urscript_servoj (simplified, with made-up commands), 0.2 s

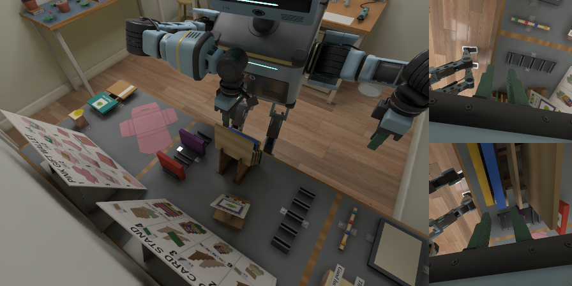R joints 142 14 -92 108 -70 87 12, 395 3 216, 3 0 -100, 99 -15 3, 33. L joints 157 76 -94 113 112 -115 -58, 380 408 301, 0 0 -100, 99 -16 0, 22. Torso joints 374. Base. Camera 890 211 785, -54 -29 -79, -44 90 -3
right: servoj([2.4735, 0.2467, -1.6022, 1.8831, -1.2258, 1.5241, 0.2052])
right: rq_move(180)
left: servoj([2.7337, 1.3343, -1.6476, 1.9762, 1.9555, -2.0109, -1.0079])
left: rq_move(204)
set_torso([0.374])
set_base([0.000, 0.000, 0.0000])

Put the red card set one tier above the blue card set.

right: servoj([2.4404, 0.3820, -1.6256, 1.9784, -1.2613, 1.5226, 0.1712])
